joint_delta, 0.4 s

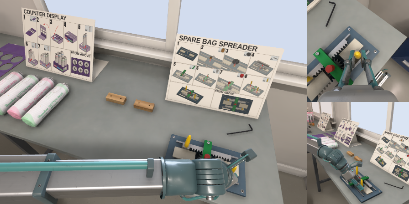R joints 70 86 198 198 20 -50 148, 439 -910 53, 45 -46 -76, -72 -70 0, 14. Torso joints 591. Base. Camera 178 -721 617, 64 18 -75, 29 -96 2

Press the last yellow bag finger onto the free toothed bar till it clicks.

R500501500500498498501514
